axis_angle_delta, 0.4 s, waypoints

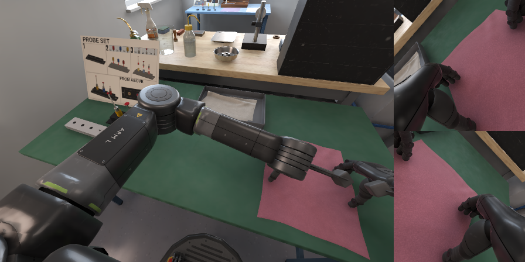R 420 -336 837, 1 1 -100, 100 9 1, 86, tips 15 -4 125, 21 97 126, 4 97 125, -12 97 121, -28 97 106. L 435 -140 836, 1 0 -100, -97 23 -1, 86, tips 15 4 124, 21 -98 125, 4 -97 125, -12 -98 122, -28 -98 106. Base. Camera 132 22 1296, 62 22 -75, 29 -96 -4

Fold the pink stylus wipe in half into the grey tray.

right position: -0.1 0.0 -0.4; rotation: -0.44 -0.64 -0.63 0.1; gripper: 7.0; thumb: 0.0 0.4 0.0; index: 0.0 -0.4 0.0; middle: 0.1 -0.5 0.0; ring: 0.0 -0.6 0.0; little: 0.0 -0.4 0.2
left position: -0.1 0.1 -0.5; rotation: -0.96 0.24 0.11 0.1; gripper: 7.9; thumb: 0.0 -0.5 0.0; index: 0.0 0.6 0.0; middle: 0.0 0.5 0.1; ring: 0.0 0.5 0.0; little: 0.0 0.4 0.2
base: 0.0 0.0 0.0
